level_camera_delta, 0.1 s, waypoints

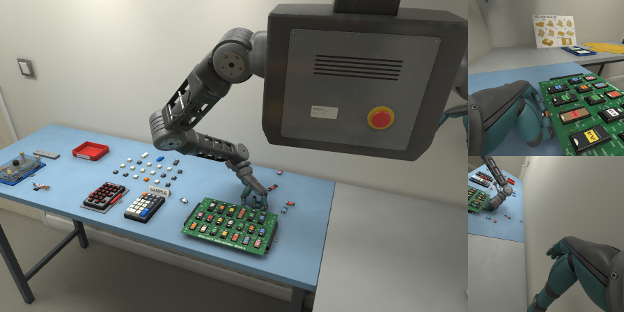R 693 496 941, 1 100 1, -60 0 80, 96, tips 15 -12 123, 21 106 124, 4 106 125, -13 107 122. L 75 808 933, -18 85 -50, -94 0 35, 4, tips 18 -33 105, 18 -62 106, 6 -44 71, -10 -41 64. Base. Camera 803, 1 52 85, 100 -1 0

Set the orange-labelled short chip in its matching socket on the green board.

R500500499500501500500 L498499501500500500496t500497499i500502499m500500498r500500498 B500500500
